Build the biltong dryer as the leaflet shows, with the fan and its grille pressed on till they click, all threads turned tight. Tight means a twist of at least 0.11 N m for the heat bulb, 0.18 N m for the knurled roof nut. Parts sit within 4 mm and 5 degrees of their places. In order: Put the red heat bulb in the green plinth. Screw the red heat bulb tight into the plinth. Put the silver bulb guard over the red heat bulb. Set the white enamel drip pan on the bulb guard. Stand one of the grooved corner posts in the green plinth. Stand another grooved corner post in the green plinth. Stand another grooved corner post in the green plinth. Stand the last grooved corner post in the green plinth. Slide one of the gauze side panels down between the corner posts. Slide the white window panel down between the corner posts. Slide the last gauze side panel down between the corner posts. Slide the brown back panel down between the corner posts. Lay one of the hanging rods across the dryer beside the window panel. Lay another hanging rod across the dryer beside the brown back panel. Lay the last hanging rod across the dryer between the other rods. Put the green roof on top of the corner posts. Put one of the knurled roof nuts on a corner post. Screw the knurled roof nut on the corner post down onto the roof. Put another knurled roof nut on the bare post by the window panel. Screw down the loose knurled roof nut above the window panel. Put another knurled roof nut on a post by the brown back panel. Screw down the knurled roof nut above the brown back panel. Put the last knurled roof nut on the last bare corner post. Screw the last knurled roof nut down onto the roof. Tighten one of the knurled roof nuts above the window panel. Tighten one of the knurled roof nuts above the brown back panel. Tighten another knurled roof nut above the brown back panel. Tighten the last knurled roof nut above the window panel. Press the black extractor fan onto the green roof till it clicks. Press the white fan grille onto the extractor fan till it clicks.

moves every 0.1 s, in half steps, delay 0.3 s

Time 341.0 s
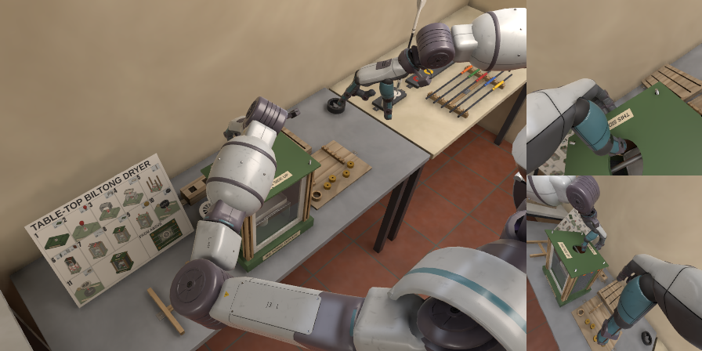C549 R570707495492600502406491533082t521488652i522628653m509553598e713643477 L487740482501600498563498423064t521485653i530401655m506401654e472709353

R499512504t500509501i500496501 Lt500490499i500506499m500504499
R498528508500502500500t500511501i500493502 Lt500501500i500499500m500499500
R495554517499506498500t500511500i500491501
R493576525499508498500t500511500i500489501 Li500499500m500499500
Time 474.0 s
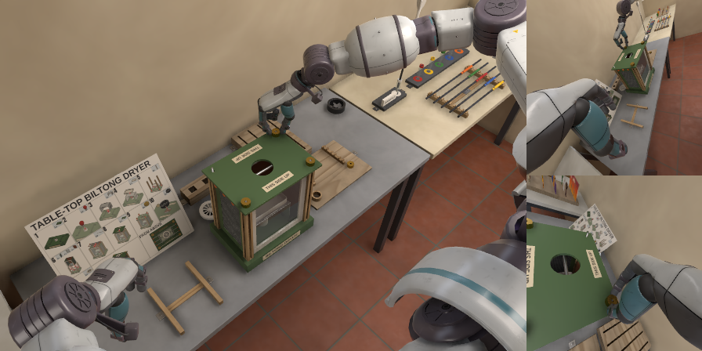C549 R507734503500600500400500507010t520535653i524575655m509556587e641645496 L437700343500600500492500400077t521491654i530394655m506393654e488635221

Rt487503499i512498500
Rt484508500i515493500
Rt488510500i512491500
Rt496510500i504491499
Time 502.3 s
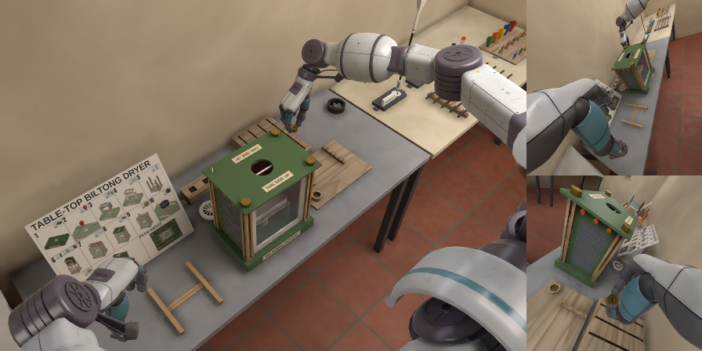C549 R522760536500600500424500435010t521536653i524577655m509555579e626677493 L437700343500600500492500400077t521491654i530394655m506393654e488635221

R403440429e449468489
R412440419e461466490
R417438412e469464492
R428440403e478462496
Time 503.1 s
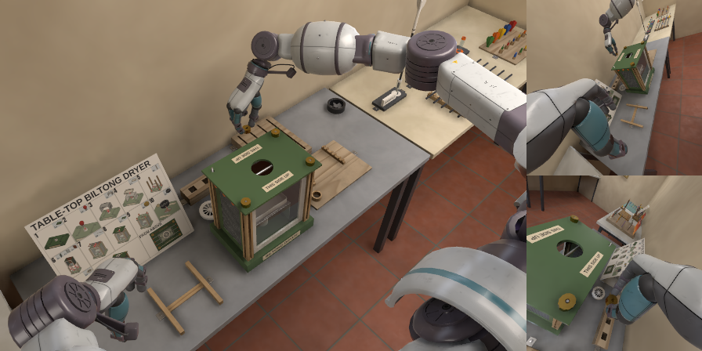C549 R483736507501600501424501435010t521536653i524577655m509555579e603664487 L437700343500600500492500400077t521491654i530394655m506393654e488635221

R444450388e467464485
R448448398e465464483
R452454407e466468481
R465478429e471482486
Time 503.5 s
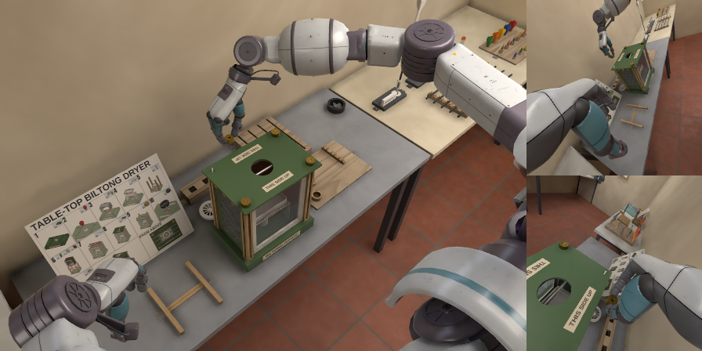C549 R472725485501600501424501435010t521536653i524577655m509555579e598656486 L437700343500600500492500400077t521491654i530394655m506393654e488635221

R476500450
R488530476
R494550490
R501556498
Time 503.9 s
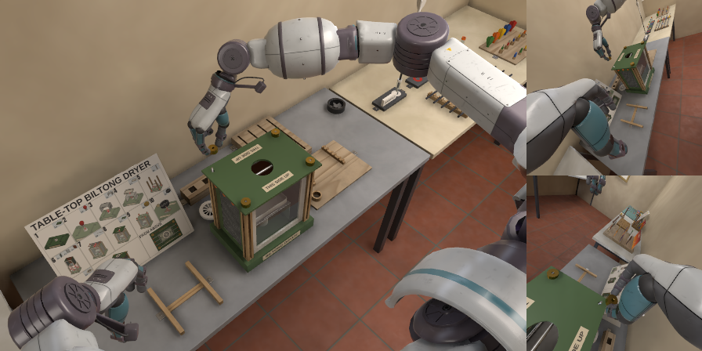C549 R463718467500600501424501435010t521536653i524577655m509555579e592650482 L437700342500600500492500400077t521491654i530394655m506393654e488635221

R502544501e496522499
R499522502
R500508500
hold
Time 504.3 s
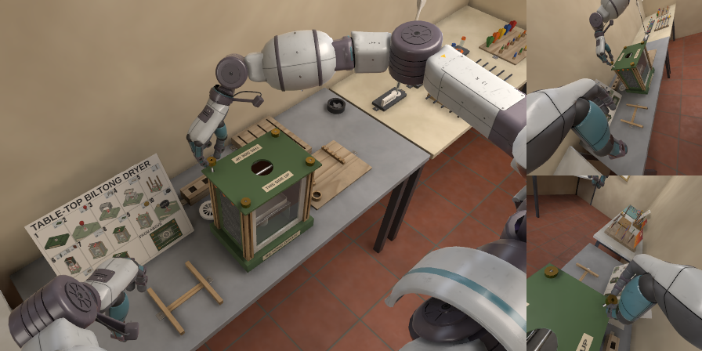C549 R462727465500600500424500435010t521536653i524577655m509555579e590655481 L437700343500600500492500400077t521491654i530394655m506393654e488635221

hold
hold
hold
R500502500
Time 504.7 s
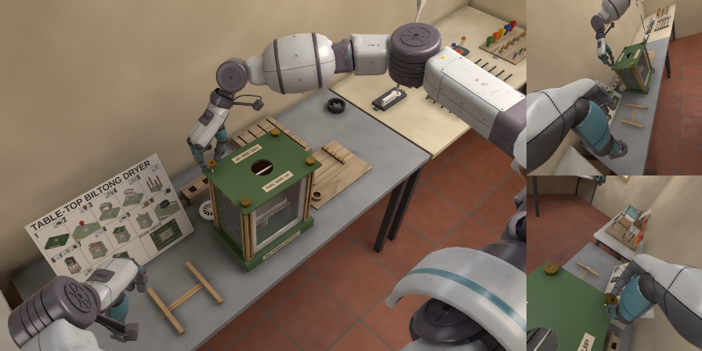C549 R462729465500600500424500435010t521536653i524577655m509555579e589656481 L437700342500600500492500400077t521491654i530394655m506393654e488635221

R501506498
R499510498
R499510498
R500510500
R500510500
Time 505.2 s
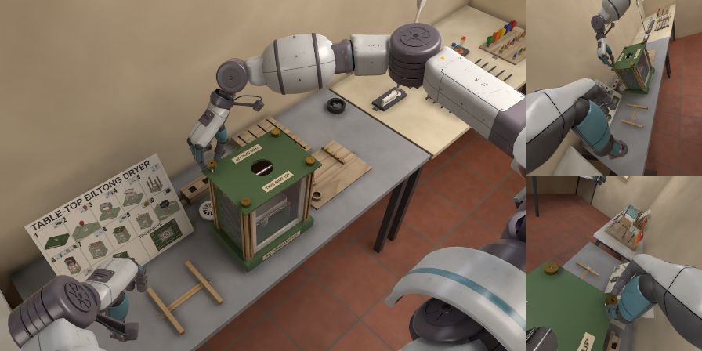C549 R462730465500600500424500435010t521536653i524577655m509555579e590656481 L437700343500600500492500400077t521491654i530394655m506393654e488635221

R500510500
R500510500
R500508500
hold
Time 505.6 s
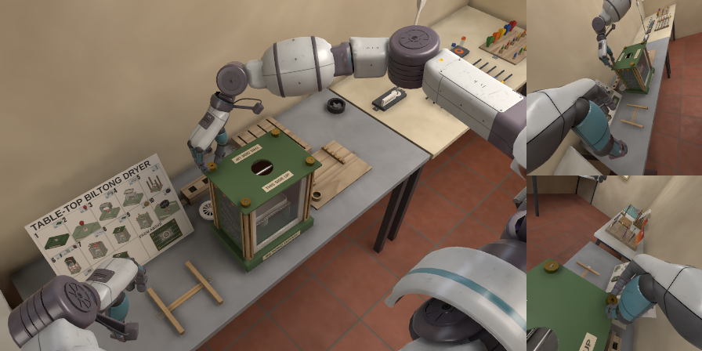C549 R462732465500600500424500435010t521536653i524577655m509555579e589657481 L437700343500600500492500400077t521491654i530394655m506393654e488635221

hold
hold
Rt502508498m500501500
R500502500
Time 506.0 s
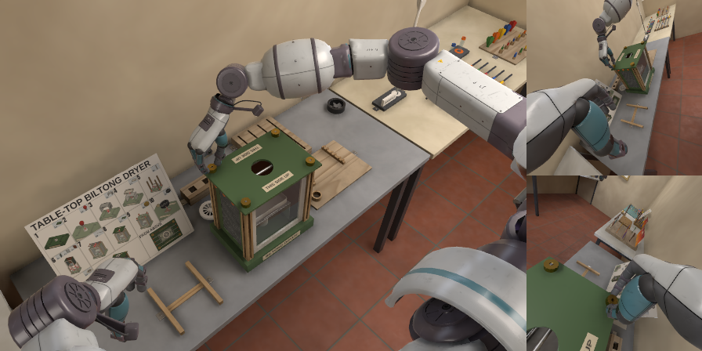C549 R462733465500600500424500435010t521536653i524577655m509555579e589658481 L437700343500600500492500400077t521491654i530394655m506393654e488635221

R500504500
R500504500
R500504500
hold
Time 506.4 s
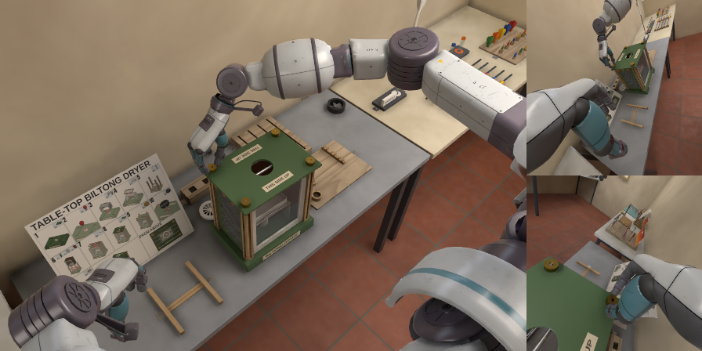C549 R462734465500600500424500435010t522536653i524577655m509556579e589658481 L437700343500600500492500400077t521491654i530394655m506393654e488635221

R500504500501514498500
R500504500501542498500
R500502500502566501500
R502502501502576501500
R502502499501560502500
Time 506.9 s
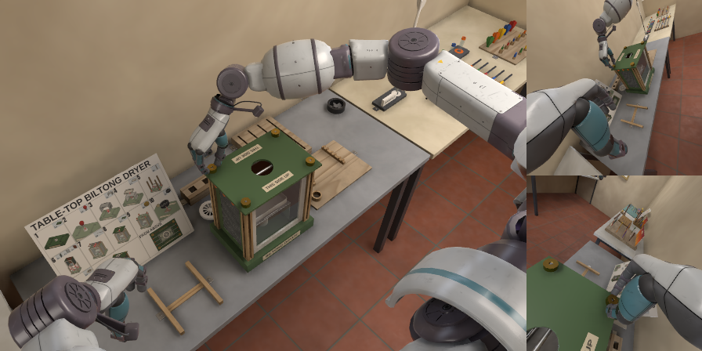C549 R462734465500600500422500437010t522536653i524577655m509556579e589658481 L437700343500600500492500400077t521491654i530394655m506393654e488635221

R501502498499532502500
hold
hold
hold
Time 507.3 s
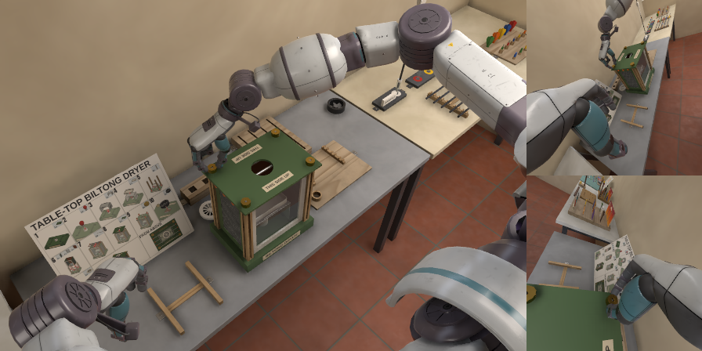C549 R462734465501600500403501477010t521536652i524577655m509556579e593643482 L437700343500600500492500400077t521491654i530394655m506393654e488635221

Rt501508498i501492498m500500501e495486497
Rt500499500i501501500m500500502
Rt499495500i500505500m500500503
R500502500t495496500i504504500m500500503
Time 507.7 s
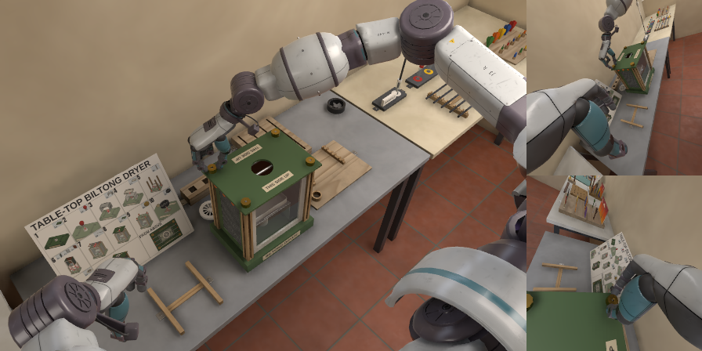C549 R462734465500600500402500481010t521536652i524577655m509556579e593641482 L437700343500600500492500400077t521491654i530394655m506393654e488635221

Rt489500500i511500500m500500503
Rt484506500i515494500m500500503
Rt486510500i514491500
Rt493510500i506491500m500500502
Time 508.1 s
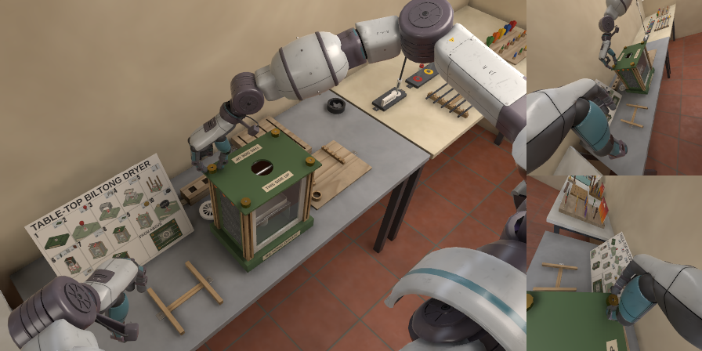C549 R462734464500600500402500481015t520532652i525580655m509556582e592640482 L437700343500600500492500400077t521491654i530394655m506393654e488635221

Rt502510500i498491499
Rt508510499i494489497
Rt510506500i495492498m500500501
Ri496494498
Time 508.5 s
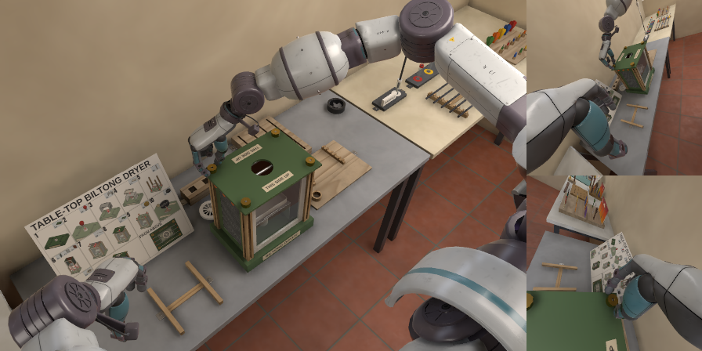C549 R462734465500600500402500481004t503540653i542573655m509556585e593640482 L437700343500600500492500400077t521491654i530394655m506393654e489635221

Rt509504500i495495498m500500501
Rt509504499i494495497
Rt510504498i493495497
Rt512504498i493494497
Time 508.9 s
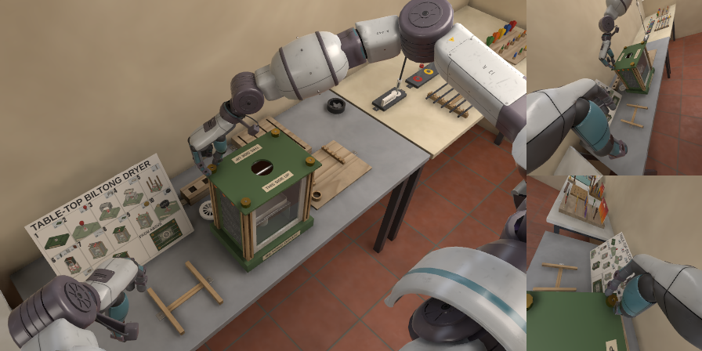C549 R462734465500600500402500481000t507544653i538569655m509556586e593640482 L437700343500600500492500400077t521491654i530394655m506393654e489635221

Rt512505498i493494497m500500501
Rt512507498i494493497
Rt510509497i495492497
Rt505499500i496501500
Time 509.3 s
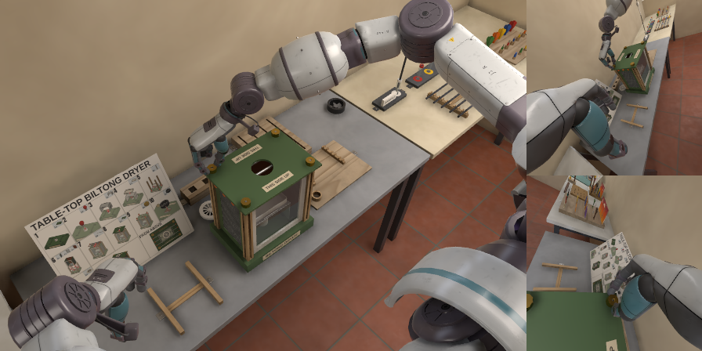C549 R462734464500600500402500481005t511539653i532574655m509556586e592640482 L437700343500600500492500400077t521491654i530394655m506393654e488635221

Rt503497500i499503500
Rt501495500i500505500
Rt499497499i503503499
Rt492500500i508500500
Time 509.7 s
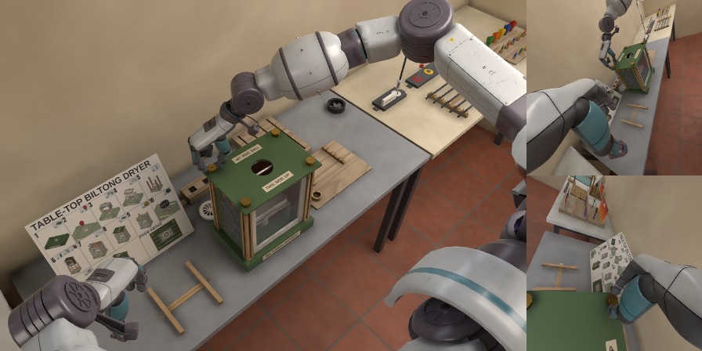C549 R462734465500600500402500481010t519536653i524577655m509556587e593640482 L437700343500600500492500400077t521491654i530394655m506393654e488635221

Rt486505500i514495500
Rt484509500i514492500
Rt490510500i509491500
Rt498510500i501491499
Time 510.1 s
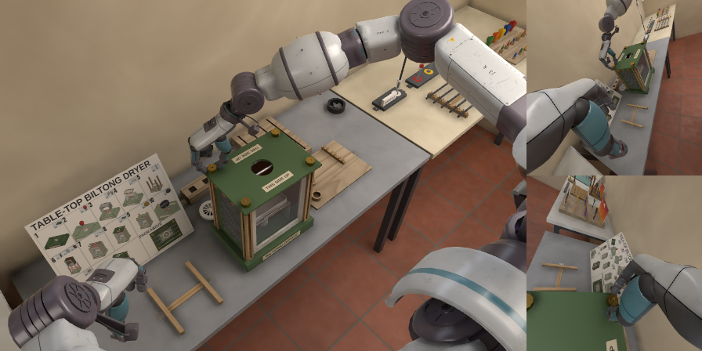C549 R462734464500600500402500481016t518532652i527581654m509556587e593640482 L437700343500600500492500400077t521491654i530394655m506393654e489635221

Rt506510499i495490498
Rt509510499i494490497
Rt509504500i495493498
Ri496494498
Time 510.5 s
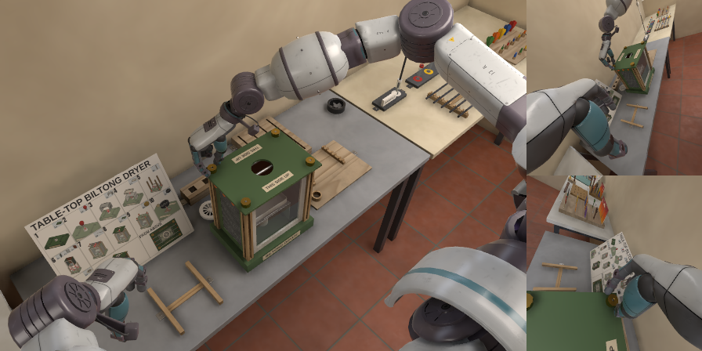C549 R462734465500600500402500481001t503542653i541571655m509556587e593640482 L437700343500600500492500400077t521491654i530394655m506393654e488635221

Rt510503499i495495497
Rt511504499i494495497
Rt512504498i493495497
Rt512505498i493494497
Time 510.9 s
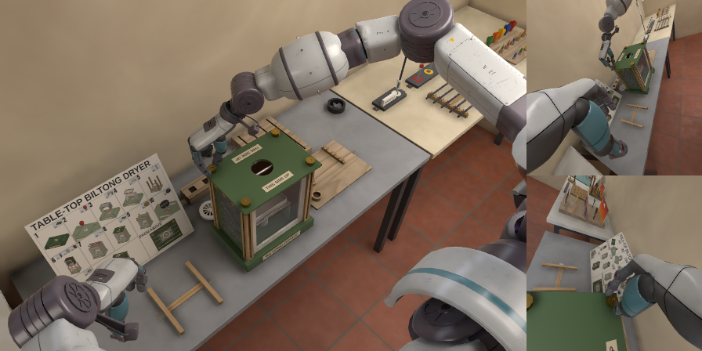C549 R462734465500600500402500481000t507544653i537570655m509556587e592640482 L437700343500600500492500400077t521491654i530394655m506393654e488635221

Rt512506498i493493497
Rt511508497i494492497
Rt510509497
Rt504498500i498502500
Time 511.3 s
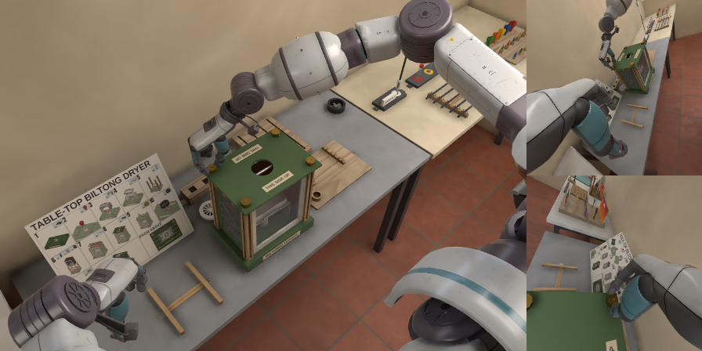C549 R462734465500600500402500481006t512538653i531575655m509556587e592640482 L437700343500600500492500400077t521491654i530394655m506393654e488635221

Rt502496500i500505500
Rt500496500i501505500
Rt495498500i506502500
Rt488503500i512497500
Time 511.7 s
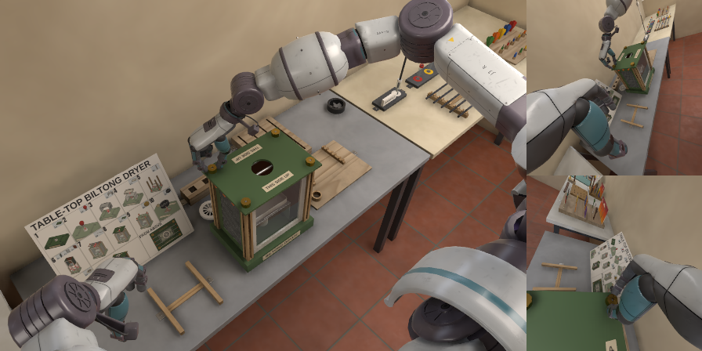C549 R462734465500600500402500481010t520535653i524577655m509556587e593640482 L437700343500600500492500400077t521491654i530394655m506393654e488635221

Rt484508500i515493500
Rt486509500i512491500
Rt495509499i505491499
Rt503510499i497490498
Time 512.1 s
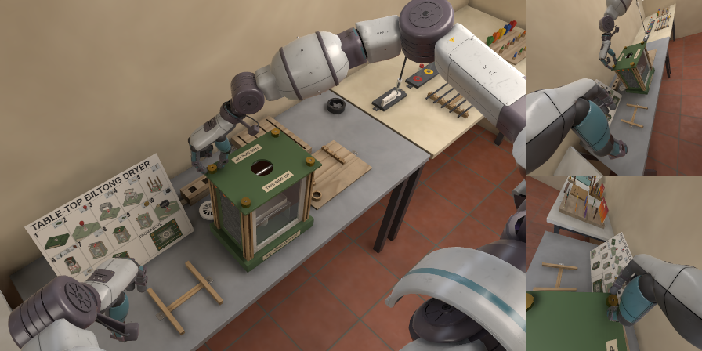C549 R462734464500600500402500481015t515532653i530580655m509556587e593640482 L437700343500600500492500400077t521491654i530394655m506393654e489635221

Rt508510499i493490497
Rt509506500i494493498
Rt509504500
Ri496495498
